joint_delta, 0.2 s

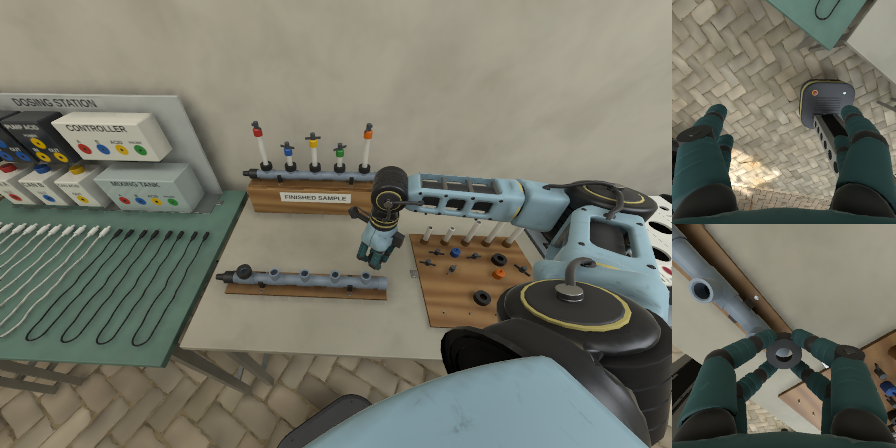R joints 55 79 -64 128 -100 87 -62, 366 -293 899, -1 0 -100, 33 -94 0, 14, tips 19 -15 130, 19 15 130, -19 14 130, -19 -14 130. L joints 119 95 -95 126 -77 110 -56, 328 375 1068, 0 0 -100, 0 -100 0, 112, tips 19 66 131, 19 -66 131, -19 -66 131, -19 66 131. Torso joints 689. Base. Head -29 47. Camera 122 -39 1389, 59 -34 -73, -49 -87 0

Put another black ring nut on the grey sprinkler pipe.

R565307481418472583309486t500507497i500488495m500487495r500513494 L499501500500500499499500 B500500500 E500500
